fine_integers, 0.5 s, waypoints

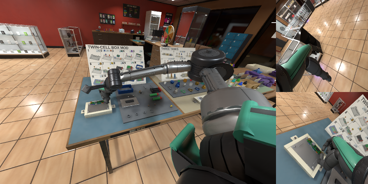R 534 -194 35, 5 0 -100, 100 -4 5, 3, tips 18 34 105, 18 60 107, 7 44 72, -9 41 65, -21 40 58. L 477 360 297, 0 0 -100, -85 -53 0, 96, tips 15 12 123, 21 -106 124, 4 -106 125, -13 -107 122, -28 -104 102. Base. Head -40 30. Camera 130 -58 400, 59 -56 -59, -64 -76 9
53433,-19376,3546,22418,21516,656,330,1827,3373,10517,1840,5973,10714,664,4434,7249,-947,4061,6516,-2135,3995,5838,47721,35961,29742,-27478,15217,-23,9600,1509,1198,12309,2108,-10566,12424,400,-10620,12530,-1252,-10689,12155,-2812,-10440,10220,0,0,0,-7038,5224

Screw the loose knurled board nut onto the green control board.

53485,-19345,3604,22411,21512,669,57,1075,3857,10533,2589,5337,10731,661,4434,7181,-949,4063,6437,-2120,3996,5846,47757,36006,29742,-27476,15217,-26,9600,1509,1198,12309,2108,-10566,12423,399,-10620,12530,-1252,-10689,12155,-2812,-10440,10220,-23,4,7,-7033,5225
